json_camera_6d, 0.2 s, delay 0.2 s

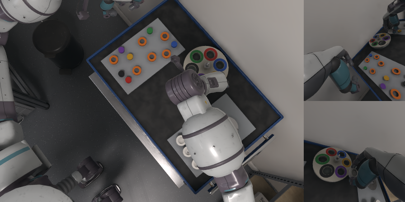R 198 -47 966, 0 17 99, 97 -23 4, 31, tips 21 32 153, 33 84 154, 9 84 154. L -99 -309 911, 1 16 99, -95 32 -4, 24, tips 24 -27 133, 25 -89 135, 8 -54 93. Base. Camera 1042, 0 -17 -99
{"right": {"position": [0.198, -0.047, 0.966], "rotation": [-0.238, -0.957, 0.165, 0.971, -0.234, 0.043], "gripper": 0.031, "thumb": [0.021, 0.032, 0.153], "index": [0.033, 0.084, 0.154], "middle": [0.009, 0.084, 0.154]}, "left": {"position": [-0.099, -0.309, 0.911], "rotation": [0.326, 0.933, -0.155, -0.945, 0.323, -0.041], "gripper": 0.024, "thumb": [0.024, -0.027, 0.133], "index": [0.025, -0.089, 0.135], "middle": [0.008, -0.054, 0.093]}, "base": [0.000, 0.000, 0.000]}

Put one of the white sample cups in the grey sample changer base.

{"right": {"position": [0.192, -0.088, 0.979], "rotation": [-0.184, -0.970, 0.159, 0.983, -0.182, 0.028], "gripper": 0.016, "thumb": [0.022, 0.042, 0.151], "index": [0.033, 0.079, 0.153], "middle": [0.009, 0.078, 0.152]}, "left": {"position": [-0.099, -0.308, 0.912], "rotation": [0.325, 0.933, -0.156, -0.946, 0.323, -0.041], "gripper": 0.023, "thumb": [0.024, -0.027, 0.133], "index": [0.025, -0.089, 0.136], "middle": [0.009, -0.054, 0.093]}, "base": [0.000, 0.000, 0.000]}
